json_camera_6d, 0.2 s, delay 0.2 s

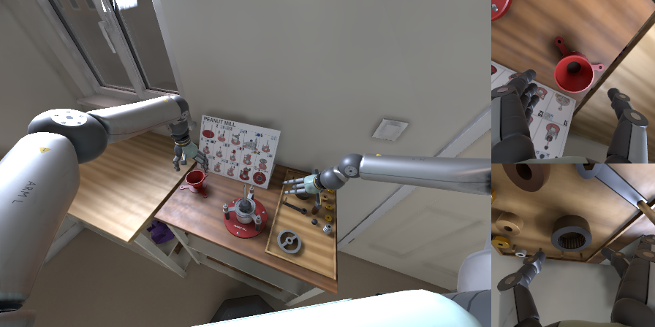R 284 113 774, -4 27 96, -100 2 -4, 90, tips 0 -55 145, 23 101 131, 0 53 147, -23 100 131. L -249 18 762, 0 70 72, -100 7 -6, 113, tips 0 66 145, 23 -65 147, 0 -65 147, -23 -65 147. Base. Camera 700, 0 -70 -71
{"right": {"position": [0.284, 0.113, 0.774], "rotation": [0.032, 0.963, -0.268, -0.999, 0.022, -0.043], "gripper": 0.090, "thumb": [0.000, -0.055, 0.145], "index": [0.023, 0.101, 0.131], "middle": [0.000, 0.053, 0.147], "ring": [-0.023, 0.100, 0.131]}, "left": {"position": [-0.249, 0.018, 0.762], "rotation": [0.092, 0.714, -0.694, -0.996, 0.067, -0.062], "gripper": 0.113, "thumb": [0.000, 0.066, 0.145], "index": [0.023, -0.065, 0.147], "middle": [0.000, -0.065, 0.147], "ring": [-0.023, -0.065, 0.147]}, "base": [0.000, 0.000, 0.000]}

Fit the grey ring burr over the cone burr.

{"right": {"position": [0.285, 0.135, 0.798], "rotation": [-0.006, 0.965, -0.263, -1.000, -0.007, -0.004], "gripper": 0.091, "thumb": [0.000, -0.055, 0.145], "index": [0.023, 0.104, 0.128], "middle": [0.000, 0.053, 0.147], "ring": [-0.023, 0.103, 0.129]}, "left": {"position": [-0.249, 0.018, 0.762], "rotation": [0.092, 0.714, -0.694, -0.996, 0.067, -0.062], "gripper": 0.114, "thumb": [0.000, 0.067, 0.145], "index": [0.023, -0.064, 0.147], "middle": [0.000, -0.066, 0.146], "ring": [-0.023, -0.065, 0.147]}, "base": [0.000, 0.000, 0.000]}
